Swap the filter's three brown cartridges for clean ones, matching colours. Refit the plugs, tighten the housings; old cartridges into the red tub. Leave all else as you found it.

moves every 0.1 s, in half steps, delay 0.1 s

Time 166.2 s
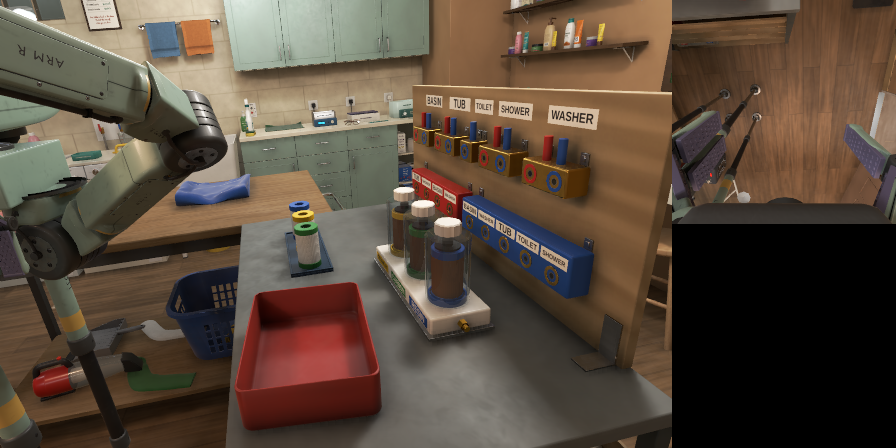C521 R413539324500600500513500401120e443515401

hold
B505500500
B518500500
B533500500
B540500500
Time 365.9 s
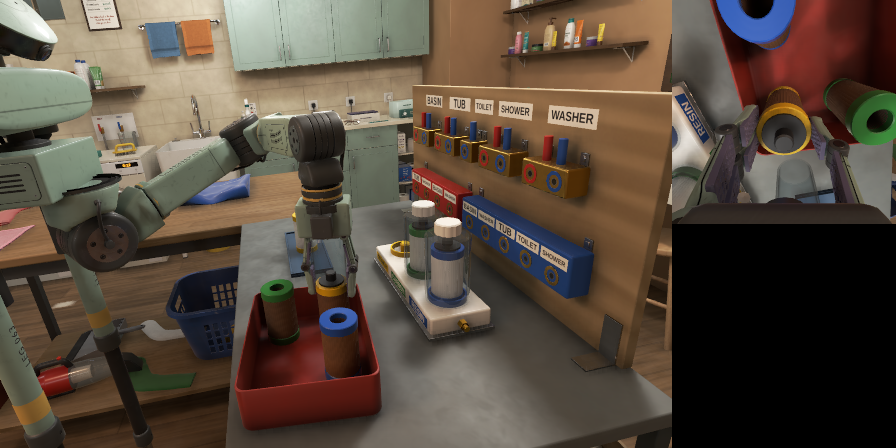C521 R490582401500600500400500509054e446530479

R500504500501500502514
hold
R500504500500500500500
hold
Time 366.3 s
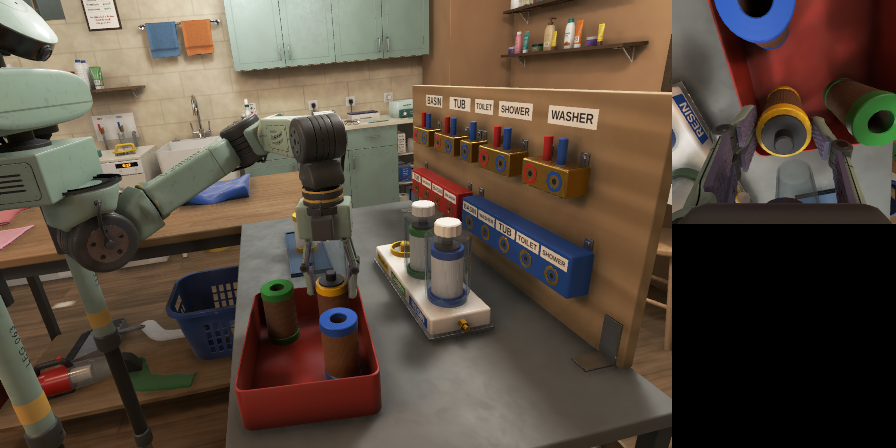C521 R490582401500600500400500509062e447530479

hold
hold
R500494500
R500468500
R500438503500498500500
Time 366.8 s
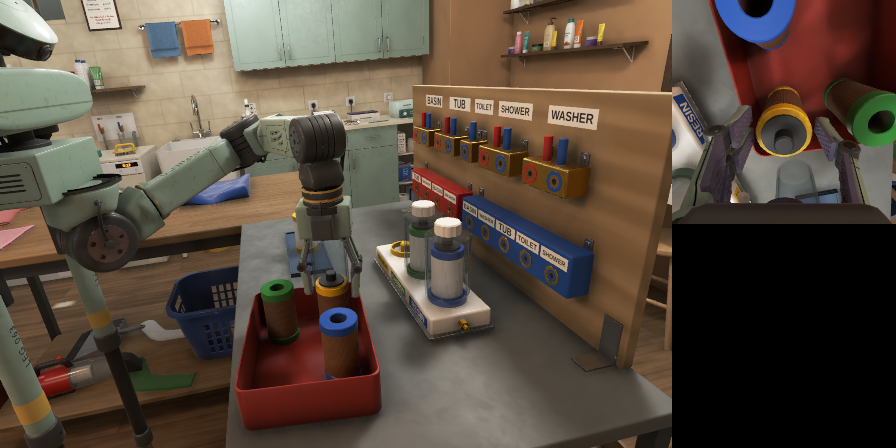C521 R490582401500600500400500509068e446530479

R497414510500494500500
R494408525500490500500
R488426556500488500500
R482454586500486500500e446494548
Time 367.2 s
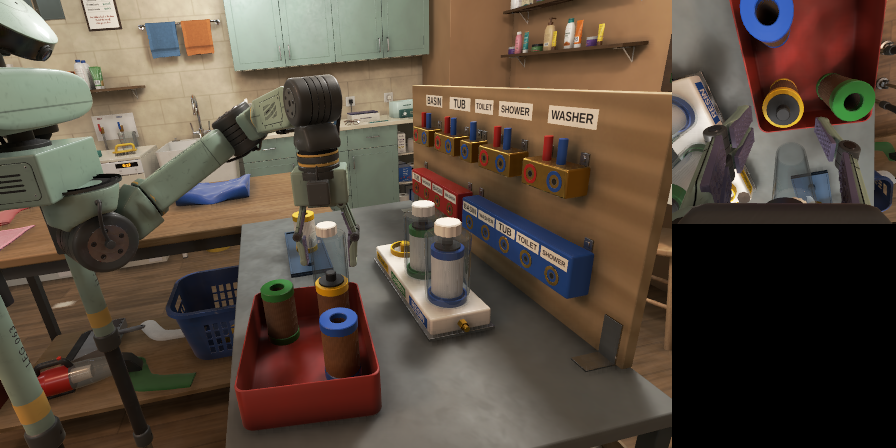C521 R490566403500600500400500505068e443523479

R478480607500484500500
R476494614501484502500
R474500618501482502500
R475500617501482502500e424522555
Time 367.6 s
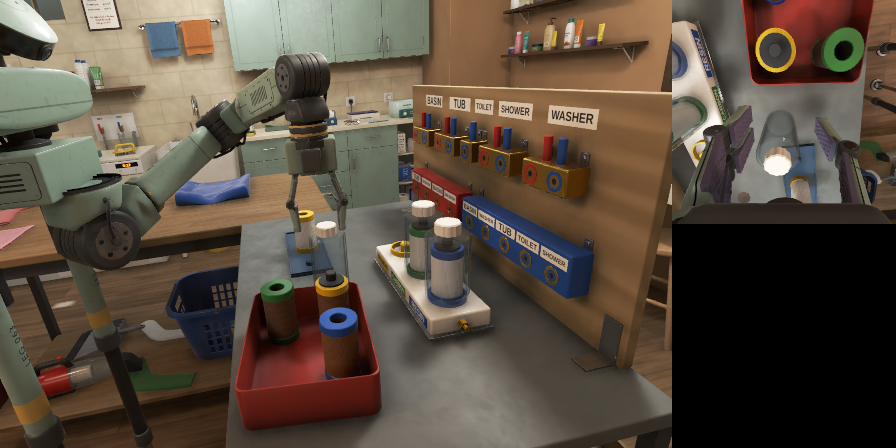C521 R486560423501600500400501494068e430523491

R475502617501482502500
R477502615501480502500
R477504615500480500500e414502533
R475510617500480500500e410494525
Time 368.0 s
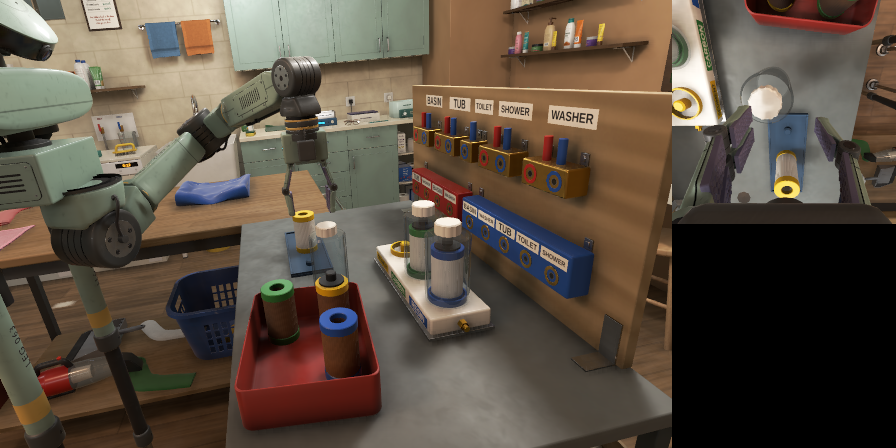C521 R481560447500600500402500481068e414527501

R474518615501482502500
R474524615501482502500
R476532614500484500500
R476540608502484499500
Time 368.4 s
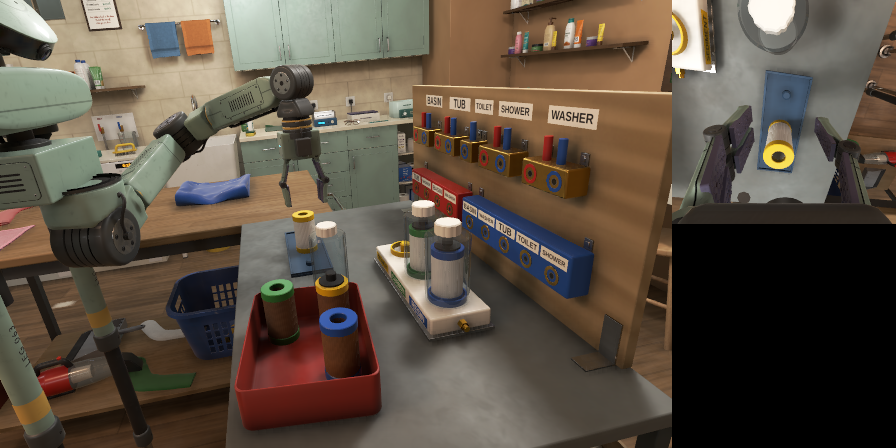C521 R476563471500600499405500468068e397528507

R483542588503486500500
R487538561503488500500e464496500
R494524531e478482495
Re489486496
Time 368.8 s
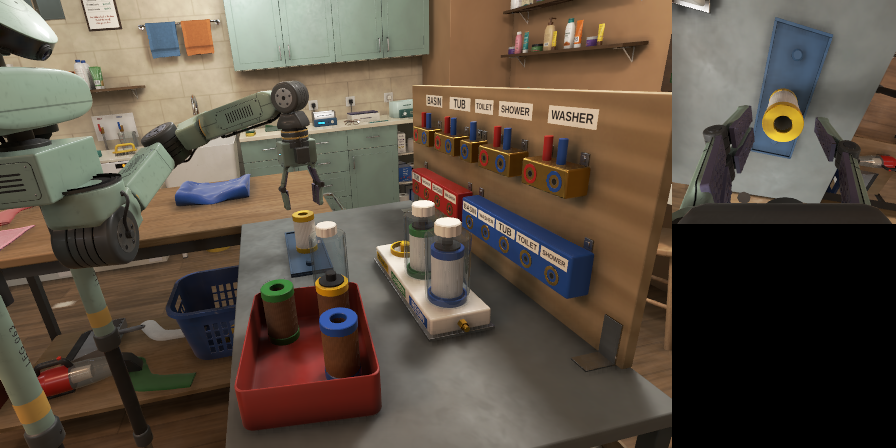C521 R472572490500600500409500459068e387533509

R500500500500500500500
hold
R500504500
R498520501
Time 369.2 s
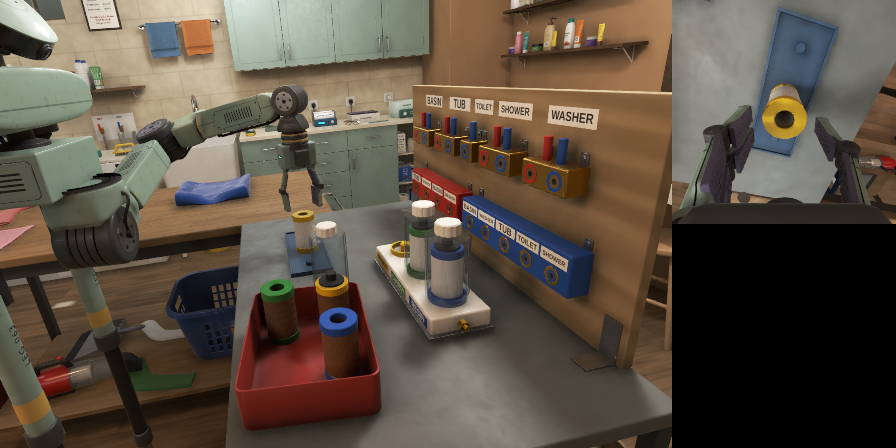C521 R472573491500600500409500458068e385531509

R498538501
R498542501
R500534500
R500518500
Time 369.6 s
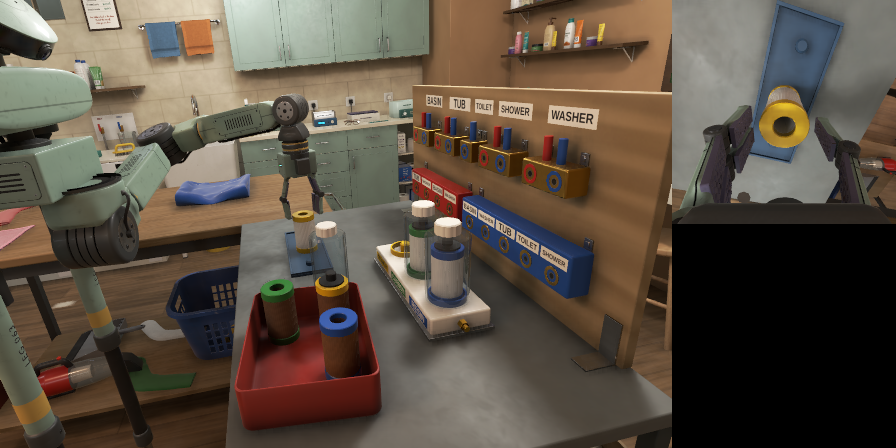C521 R472579491500600500409500458068e385534510

hold
hold
R500500500500500500482
hold
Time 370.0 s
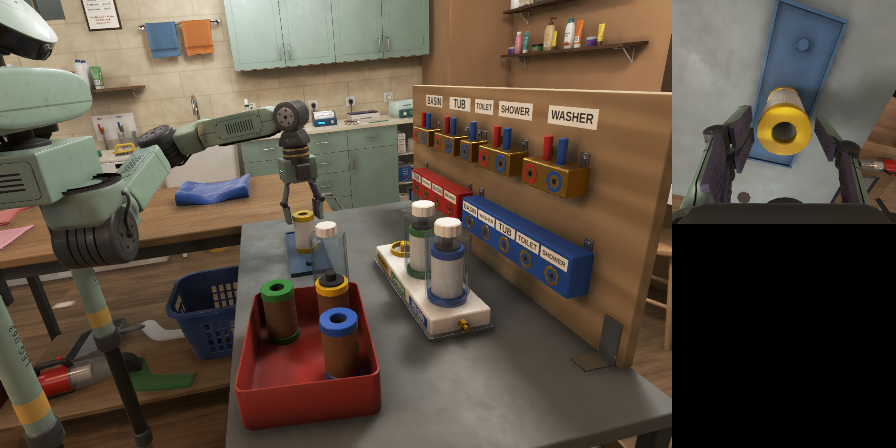C521 R472581491500600500409500458068e384535510

hold
hold
hold
hold
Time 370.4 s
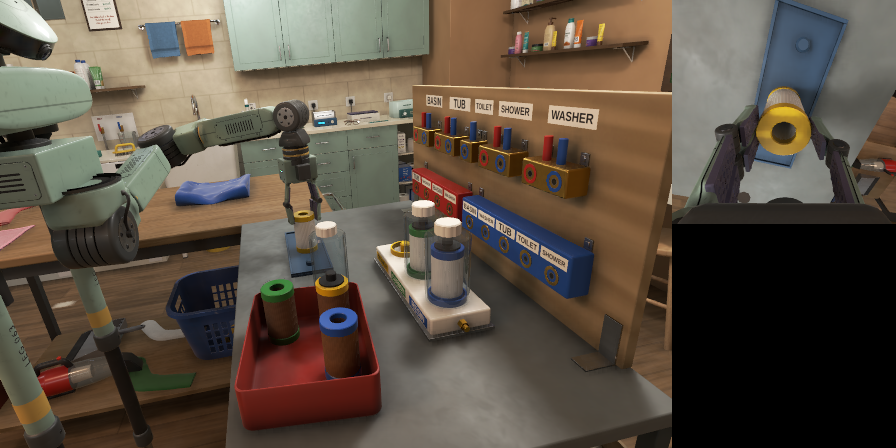C521 R472581491500600500409500458054e384535510

R500500500500500500495
hold
hold
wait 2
R500476500
